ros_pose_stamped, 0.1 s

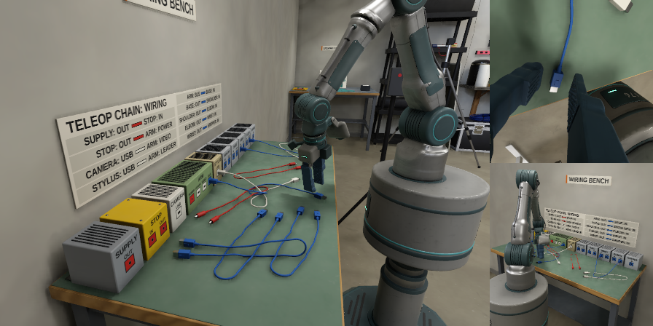R 308 238 873, -7 -26 -96, -24 -93 27, 38. Base. Camera 93 1097 1239, 46 -82 -34, -87 -49 0
pose: {position: {x: 0.3077, y: 0.2377, z: 0.8726}, orientation: {x: 0.983, y: -0.125, z: -0.019, w: 0.136}}
gripper: {position: 0.0380}
base: {forward: 0.0000, left: 0.0000, turn_left: 0.000}

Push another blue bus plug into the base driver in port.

pose: {position: {x: 0.3040, y: 0.2385, z: 0.8506}, orientation: {x: 0.982, y: -0.132, z: -0.017, w: 0.137}}
gripper: {position: 0.0230}
base: {forward: 0.0001, left: -0.0002, turn_left: 0.000}
